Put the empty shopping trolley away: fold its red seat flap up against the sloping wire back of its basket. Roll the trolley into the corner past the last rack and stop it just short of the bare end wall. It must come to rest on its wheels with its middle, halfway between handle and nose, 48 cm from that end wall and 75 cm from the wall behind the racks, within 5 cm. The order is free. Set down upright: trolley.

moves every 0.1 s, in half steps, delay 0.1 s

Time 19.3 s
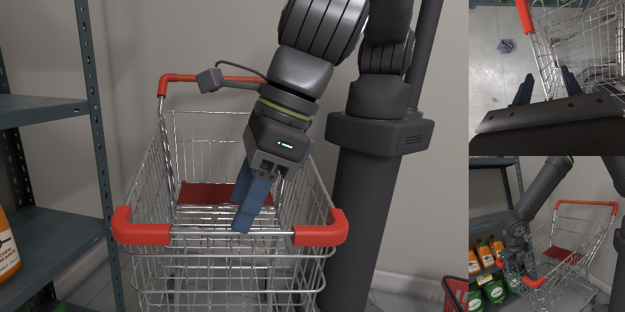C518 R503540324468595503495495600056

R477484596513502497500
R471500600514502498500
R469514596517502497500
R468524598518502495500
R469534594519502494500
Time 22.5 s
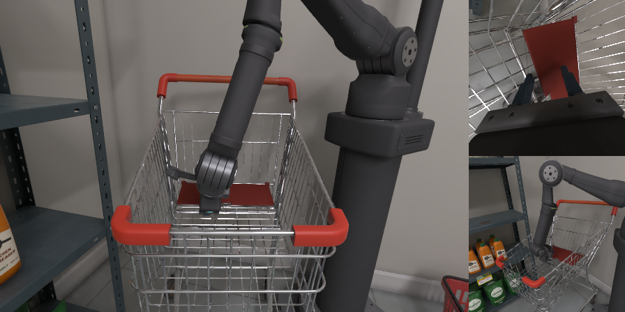C518 R483587409484568572497427568056

R501476507
R500462504
R499450506
R499438515
R497430525
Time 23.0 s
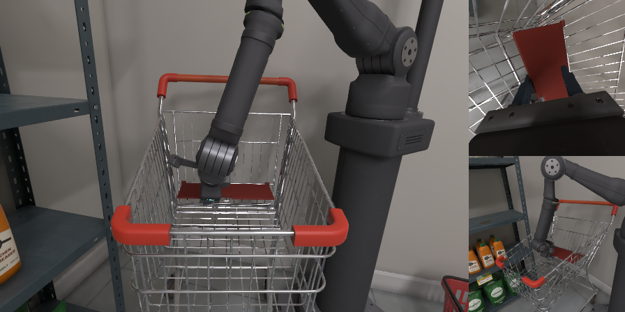C518 R483577412484568572497427568056

R497428538498500499500
R497430552496500498500
R497442565492500498500
R495458573489500499500
R496474581485502499500
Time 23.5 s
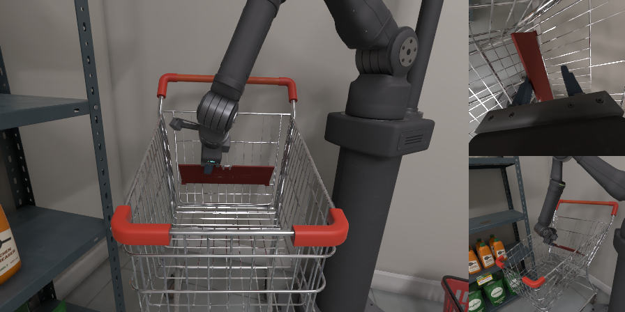C518 R482559425484572568496431572056

R495490578479500498500
R496506572473500500500
R497520561470500498500
R498520550466500497500
R497510538465500498500
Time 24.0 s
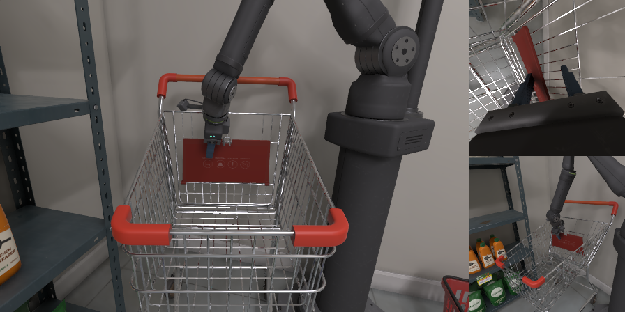C518 R482560445486586549495450587056

R498502530465500498500
R499498529468500498500
R498492528471500499500
R497488523476500499500
R498484521481500497500
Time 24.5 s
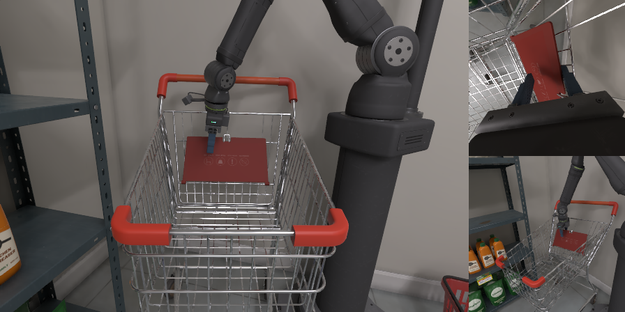C518 R481559453487597521495479598056

R499480515486500497500
R499470506491500500500
R501460498
R504442493
R504424491
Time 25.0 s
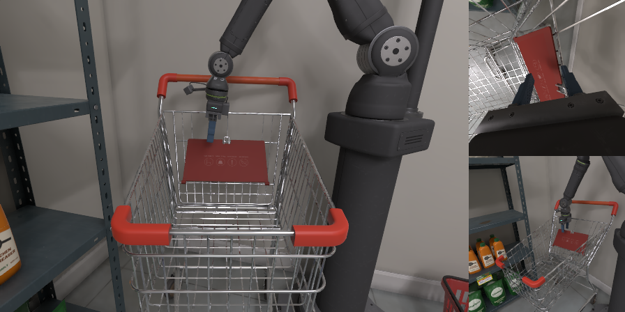C518 R481552456487598512495488599056

R508408488
R512400488
R514398489
R514400489
R513398486
